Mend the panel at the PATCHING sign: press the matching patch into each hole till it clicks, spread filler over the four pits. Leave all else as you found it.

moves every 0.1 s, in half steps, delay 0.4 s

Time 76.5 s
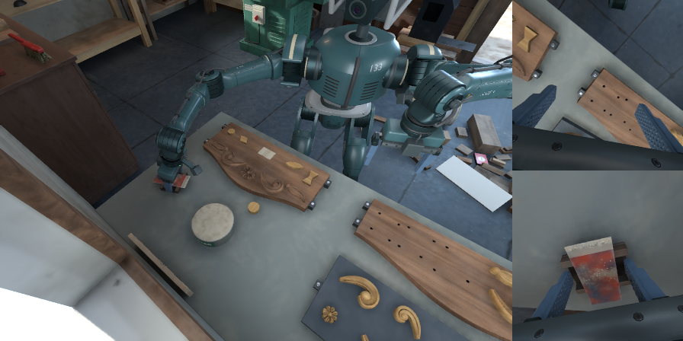C553 R428672372474596506477500403072e458626441 L584628349500600500597500476110e652587380

R518410511496500480500
R531426529496500480500
R540444545496500480500
R542470548495500483500e478494554
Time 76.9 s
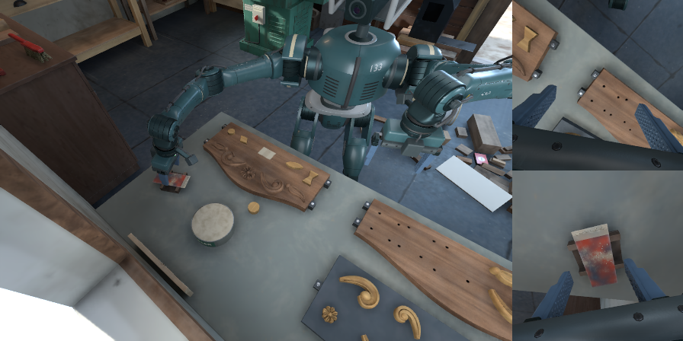C553 R429658372481598504477500403072e459620440 L584628349500600500597500476110e652587380

R536490541497500487500e480492550
R522502526
R508504509502500496500
hold
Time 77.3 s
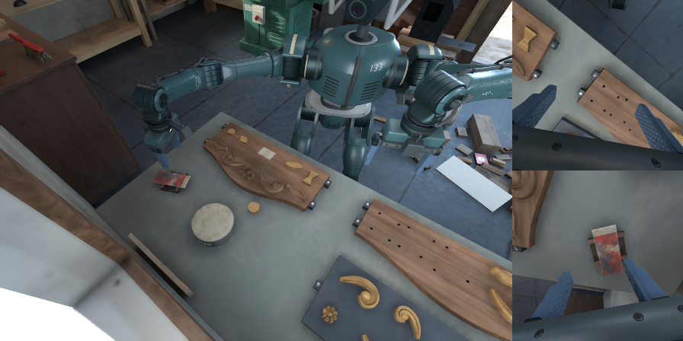C553 R435643379495600501477499403072e457617446 L584628349500600500597500476110e652587380

hold
hold
hold
hold
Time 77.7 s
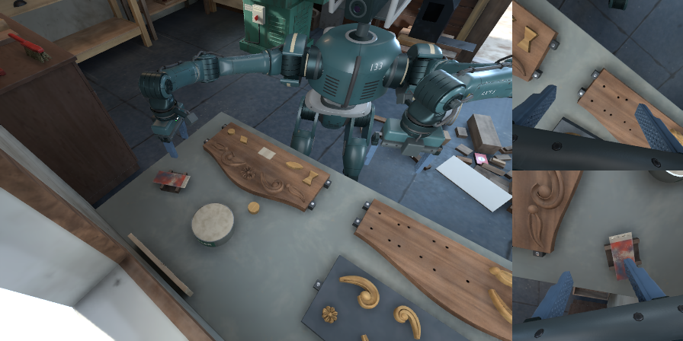C553 R439643383500600500477500403072e455617450 L584628349500600500597500476110e652586380

hold
hold
hold
hold
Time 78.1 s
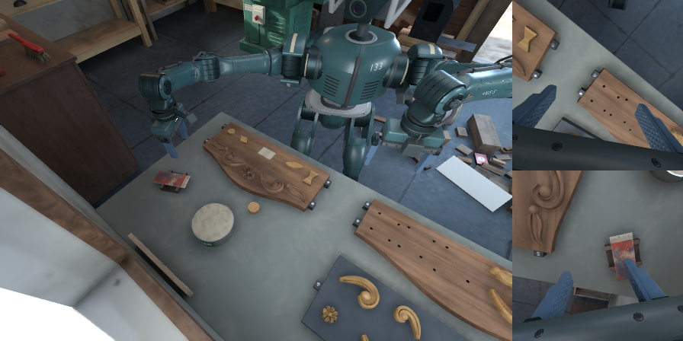C553 R439643383500600500477500403072e455617450 L584628349500600500597500476110e652586380

hold
hold
hold
hold
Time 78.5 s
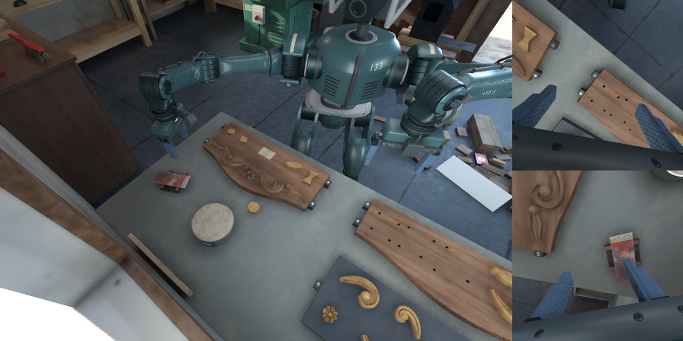C553 R439643383500600500477500403072e455617450 L584628349500600500597500476110e652586380

done
